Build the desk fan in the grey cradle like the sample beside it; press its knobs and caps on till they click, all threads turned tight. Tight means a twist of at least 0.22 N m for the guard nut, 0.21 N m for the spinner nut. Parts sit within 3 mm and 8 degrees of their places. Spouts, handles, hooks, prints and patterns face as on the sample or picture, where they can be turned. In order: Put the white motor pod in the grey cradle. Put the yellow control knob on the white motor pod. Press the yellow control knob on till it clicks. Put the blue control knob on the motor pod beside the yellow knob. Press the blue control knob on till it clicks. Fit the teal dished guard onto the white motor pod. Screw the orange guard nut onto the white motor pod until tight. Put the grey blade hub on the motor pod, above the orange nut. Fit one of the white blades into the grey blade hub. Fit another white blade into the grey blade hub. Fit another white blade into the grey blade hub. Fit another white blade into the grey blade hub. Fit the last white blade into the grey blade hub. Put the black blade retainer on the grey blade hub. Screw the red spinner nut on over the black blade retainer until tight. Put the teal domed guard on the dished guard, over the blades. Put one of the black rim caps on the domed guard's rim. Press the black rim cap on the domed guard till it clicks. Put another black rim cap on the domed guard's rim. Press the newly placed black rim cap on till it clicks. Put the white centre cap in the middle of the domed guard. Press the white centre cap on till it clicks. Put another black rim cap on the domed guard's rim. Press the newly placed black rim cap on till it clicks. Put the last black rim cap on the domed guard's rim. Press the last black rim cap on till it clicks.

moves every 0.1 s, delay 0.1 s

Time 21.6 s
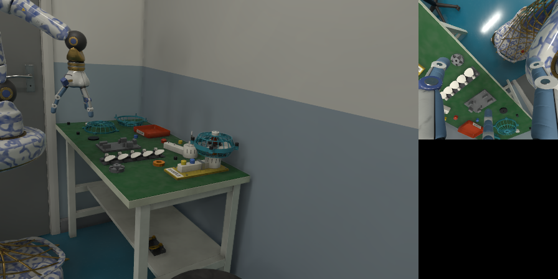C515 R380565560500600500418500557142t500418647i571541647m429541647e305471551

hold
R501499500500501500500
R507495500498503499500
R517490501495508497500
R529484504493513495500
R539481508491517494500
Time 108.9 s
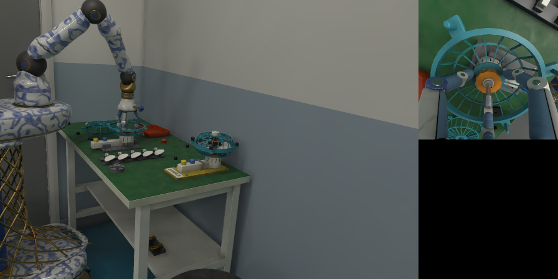C515 R408601642500600501415500448062t500461647i534520647m466519647e382473600

R499500500500499500500
hold
Rt500503500i497498500m503499500
Rt500509500i493496500m508496500
R500501500t500512500i489494500m511494500
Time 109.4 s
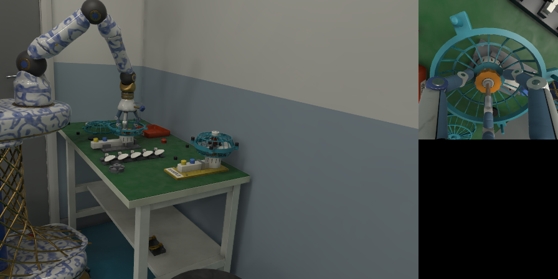C515 R408601642500600501417500445055t500465647i531518647m469518647e383473599

Rt500512500i489494500m511494500
R500501500t500502499i498498499m501499499
Rt500509496i489493495m511493495
Rt500517492i479487489m521487489
Rt500523490i473484485m528483485
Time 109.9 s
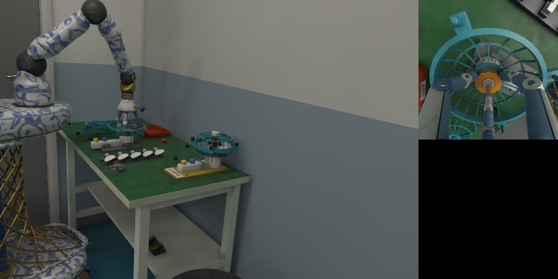C515 R408601642500600501417500445045t500470646i527516646m474516646e383473599

hold
Ri474485486
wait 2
R500500500500522500500
R500500500500545500500
R500500500499552500500
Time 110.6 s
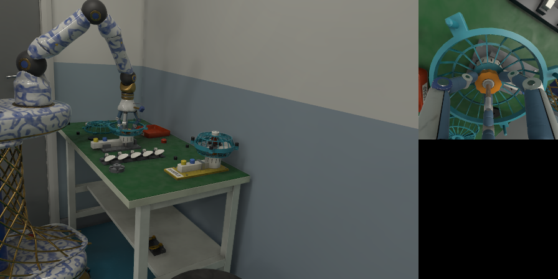C515 R408602642500600501406500465044t500470646i526516646m474515646e382472603

R500500500499552500500
R500500500500553500500
R500500501500553500500
R500500501500552500500
R500500501500552500500
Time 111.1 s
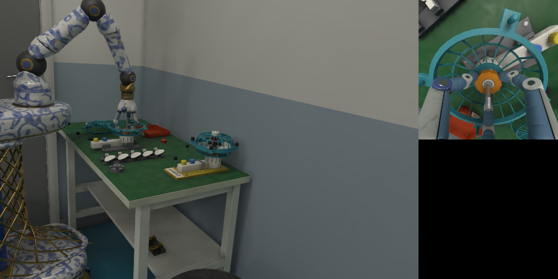C515 R408602642500600501420500560044t500470646i526515646m474515646e377469612

R500500500500553501500
R500500500500552501500
R500500500499552500500
R500500501499552500500
R500500501500552500500
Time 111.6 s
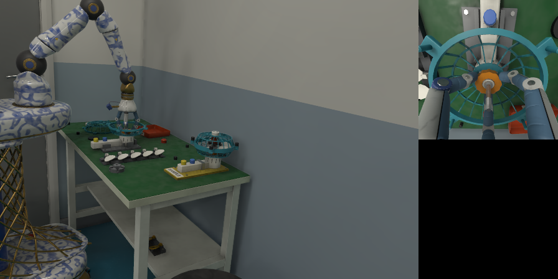C515 R408602642500600500498500600044t500470646i526515646m474515646e374468619

R500500500500552500500
R500500500500553501500
R500500500500553501500
R500500500500552500500
R500500500500551500500
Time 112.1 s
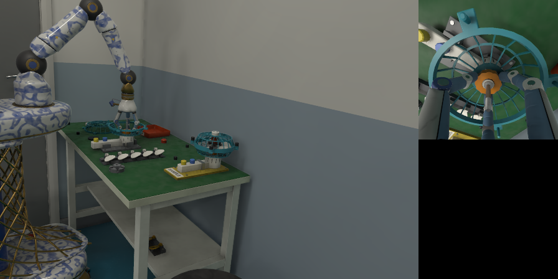C515 R408602642500600500588500547044t500470646i526515646m474515646e369469629

R500500500500552500500
R500500500500552500500
R500500500500552500500
R500500500500553500500
R500500500500553500500
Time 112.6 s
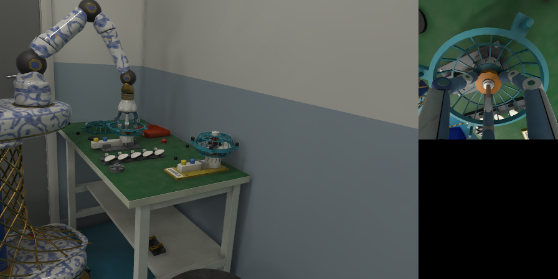C515 R408602642500600500587501451044t500470646i526516646m474515646e365471638

R500500500500552500500
R500500500500552500500
R499500500499552500500
R499500500499552500500
R500500500500550499500
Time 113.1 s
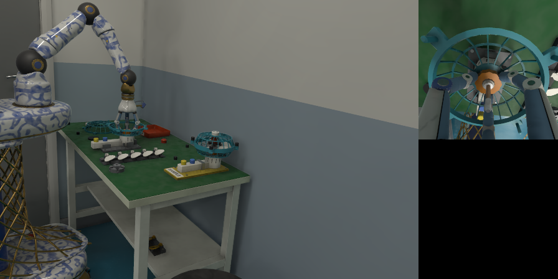C515 R408602642499600500516500401044t500470646i526515646m474515646e361473645

R500500499500538499500
R500500500500525500500e493506511
R500500500500519500500
R500500500500518500500i475484487
R500500500500518500500
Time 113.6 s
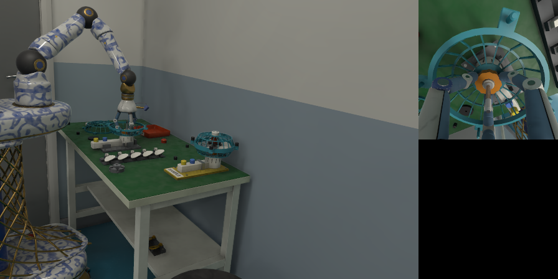C515 R408602642500600501452501412044t500470646i526516646m474515646e357477651

R500500500499518500500
R500500500499518500500
R500500500500518500500
R500500500500518500500i473485486m525483486
R500500499500518500500i472487486m524481486
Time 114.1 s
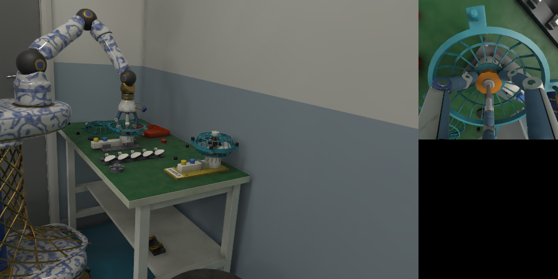C515 R408602642500600501423500436044t500470646i528513646m476517646e355479655

R500500499500514500500
R500500500500509500500i470490486m522478486
R500500500500507500500
R500500500500506500500i469492486m521477486
R500500500500500500500
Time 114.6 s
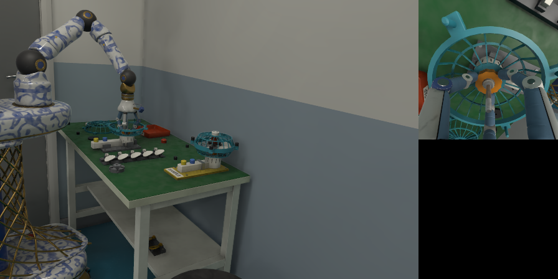C515 R408602642500600501412500453044t500470646i529512646m477518646e354480656

hold
Ri468493486m521476486
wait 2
Rt500518493i472493489m519479489
Rt500508498i488497497m508491497
R500499500t500499500i500500501m500501500
Rt500499500i501500500m499501500
Rt500499500i501501500m499501500
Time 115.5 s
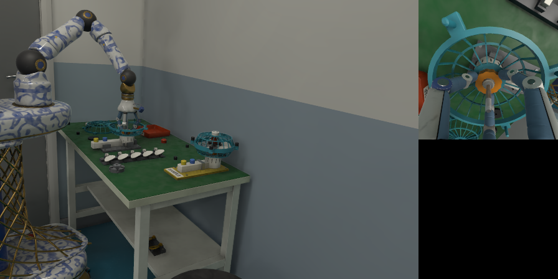C515 R408602642500600501413500451047t500469646i530513647m475519646e354480656

R500500500500500500500t500498499i501501499m499500499
Rt500496500i503502500m496502500
Rt500490500i507507500m490503500
Rt500487500i510509500m487505500
Rt500490500i507507500m489503500
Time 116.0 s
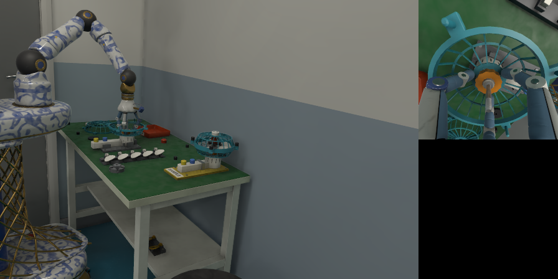C515 R408602642500600501413500451061t500461646i535518647m468521646e354480656

Ri504504500
hold
hold
R500493499
R500484499
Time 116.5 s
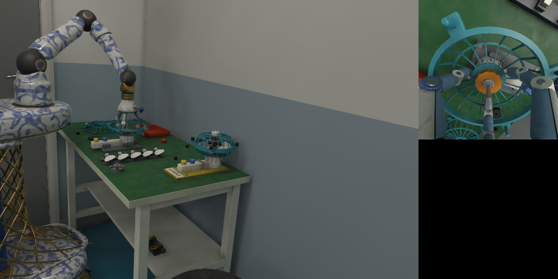C515 R408601642500600501413500451077t500453646i540523647m460523646e354479656

R501473493500498500500
R502464485500496500500
R505464471500491500500
R507470458500486500500
R508481449500482500500
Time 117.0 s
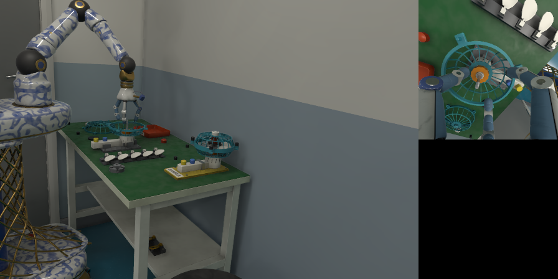C515 R409586633501600501418501443077t500453646i540523647m460523646e350470649

R508491444499480501500
R509501444499479500500
R509511445499478500500
R508521447499478500500
R507528450500480500500
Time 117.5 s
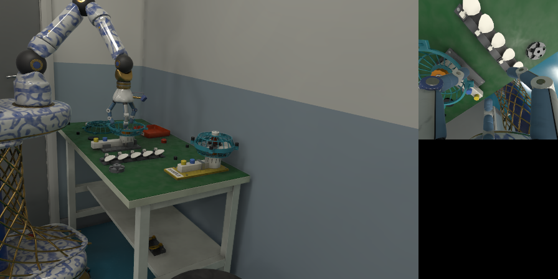C515 R413587599500600501450501414077t500453646i540523647m460523646e365466629

R507532452500481500500
R507533452500481499500
R507533453499482499500
R507532455499484499500
R506527462500487499500
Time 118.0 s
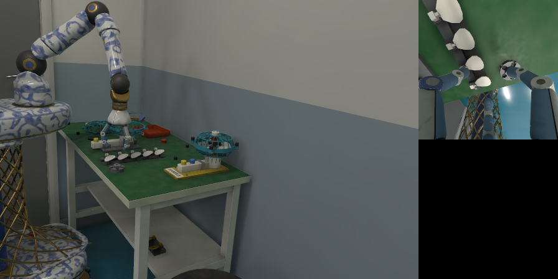C515 R417605573500600500482500402077t500453646i540523647m460523646e385476608

R504522469500490499500
R503514479500494499500
R502508487500497500500
R501504494500498500500
R500501498
